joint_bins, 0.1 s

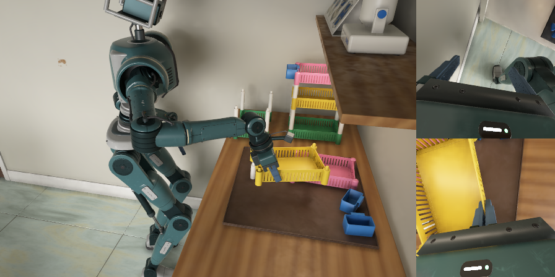R joints 39 82 -41 98 -104 65 18, 478 -491 935, 41 -3 -91, -6 -100 1, 3. L joints -40 1 22 97 -143 47 -47, 167 331 560, 35 -11 -93, -17 -98 6, 110. Torso joints 390. Base. Camera 223 -1310 1554, 4 87 -50, 100 -6 -2

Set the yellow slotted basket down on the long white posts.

133 125 131 136 131 137 122 0 128 128 128 128 128 128 128 255 128 128 128 128
